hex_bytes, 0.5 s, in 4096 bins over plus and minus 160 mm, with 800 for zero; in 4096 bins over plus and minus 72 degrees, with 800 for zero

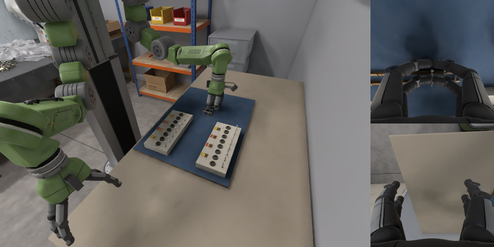R -249 425 186, 16 98 -8, 45 0 90, 126, tips 18 -74 147, 18 74 147, -18 74 147, -18 -74 147. L 130 500 690, -3 100 -6, -44 -7 -90, 0, tips 18 7 131, 18 -8 131, -18 -8 131, -18 8 131. Base. Camera 516, -2 66 75, 100 3 0

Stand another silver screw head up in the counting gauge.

8008008008008008000008008008008008008008008008008008008007E488D6C18048CD82FFFF8007ED7E88008307E480082C7E38007D47E3800800800
